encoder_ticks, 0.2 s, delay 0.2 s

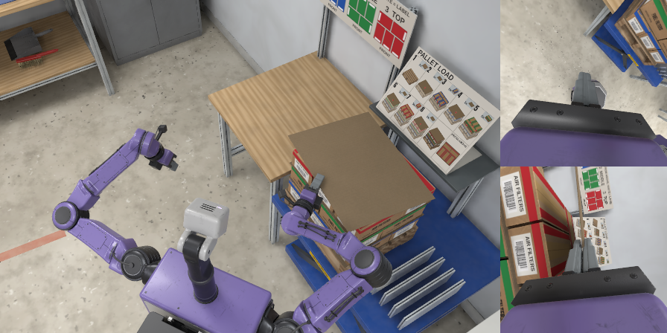R joints 125 34 48 120 -16 89 6, 622 -133 362, 100 -5 -2, 2 -2 100, 7. L joints 125 88 84 116 67 112 -8, 446 362 373, 34 -19 -92, -7 -98 18, 0. Torso joints 683. Base. Camera -326 -337 1705, 53 27 -80, 43 -90 -2
3476,2430,2589,3410,1862,3062,2120,7,3465,3048,3003,3372,2813,3327,1962,0,683,0,0,2048

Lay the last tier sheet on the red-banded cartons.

3440,2434,2574,3396,1799,3028,2152,0,3466,3049,3004,3372,2812,3328,1962,0,683,0,0,2048
